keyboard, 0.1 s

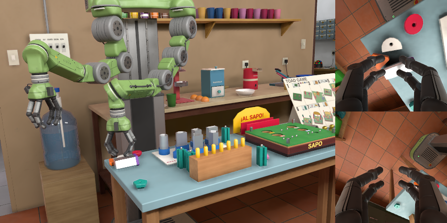R -457 235 1057, 0 100 0, 47 0 88, 34, tips 19 -25 146, 18 25 146, -18 25 146, -18 -25 146. L -207 387 1133, 0 100 1, 100 0 -5, 30, tips 18 25 144, 18 -21 144, -18 -21 144, -18 21 144. Base. Camera 1236, -1 20 98, 100 5 0

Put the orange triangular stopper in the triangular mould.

L> f1 z16
